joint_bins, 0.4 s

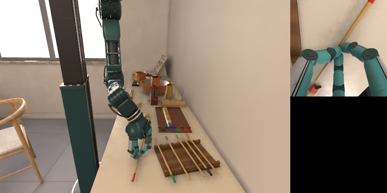R joints 91 9 88 37 -82 111, 139 -387 35, -1 -2 -100, -93 38 0, 2, tips 0 -3 150, 11 6 154, -11 6 154. Torso joints 761. Base. Camera 38 -867 460, 24 91 -35, 97 -25 1

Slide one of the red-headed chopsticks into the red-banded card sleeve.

132 116 137 131 126 123 0 128 128 128 128 128 128 128 128 128 128 128 128 128
